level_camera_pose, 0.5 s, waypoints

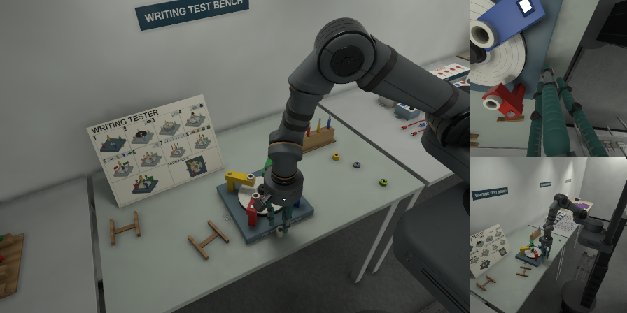R 88 716 501, 0 100 0, 100 0 -9, 35. Base. Camera 786, -4 66 75, 100 7 0
R522679375500600500600500491035 B500500500

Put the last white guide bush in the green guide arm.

R522686374500600500600500491035
